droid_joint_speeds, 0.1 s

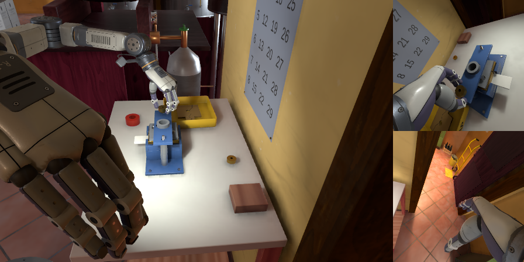R joints 97 13 -57 78 55 -106 52, 623 -35 399, 0 0 -100, 100 0 0, 96, tips 15 -12 123, 21 106 124, 4 106 125, -13 107 122, -28 104 102. L joints 99 113 -101 105 99 -53 -22, 369 577 128, -1 0 -100, -99 17 1, 37, tips 15 -21 125, 24 -73 126, 6 -73 125, -10 -40 66, -21 -39 59. Torso joints 638. Base. Camera 785 -161 598, -30 77 -56, 92 38 3

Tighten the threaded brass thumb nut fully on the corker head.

[0.00, 0.00, 0.00, 0.00, 0.00, 0.00, 0.00, 0.00, 0.000, 0.000, 0.000, 0.000, 0.000, 0.000, 0.000, 0.000, 0.000, 0.000, 0.000, 0.000, 0.000, 0.000, 0.000, -0.30, 0.03, 0.16, 0.54, -1.50, -0.05, 2.54, 0.61, 0.000, 0.000, 0.000, 0.000, 0.000, 0.000, 0.000, 0.000, 0.000, 0.000, 0.000, 0.000, 0.000, 0.000, 0.000, 0.000, 0.000, 0.000, 0.00]
